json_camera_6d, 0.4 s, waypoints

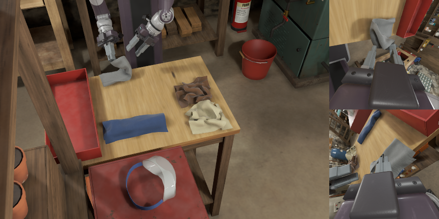R -246 -239 1584, 22 95 -22, -82 31 48, 3. L -141 -270 1549, -66 62 42, -71 -34 -62, 44. Base. Camera 1874, -3 -68 -74
{"right": {"position": [-0.246, -0.239, 1.584], "rotation": [-0.521, -0.078, -0.850, -0.824, 0.306, 0.477], "gripper": 0.003}, "left": {"position": [-0.141, -0.270, 1.549], "rotation": [0.245, 0.710, -0.661, -0.706, -0.337, -0.623], "gripper": 0.044}, "base": [0.000, 0.000, 0.000]}

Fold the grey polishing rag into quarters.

{"right": {"position": [-0.246, -0.239, 1.584], "rotation": [-0.523, -0.078, -0.849, -0.823, 0.306, 0.479], "gripper": 0.000}, "left": {"position": [-0.149, -0.263, 1.557], "rotation": [0.245, 0.710, -0.661, -0.706, -0.336, -0.623], "gripper": 0.044}, "base": [0.000, 0.000, 0.000]}
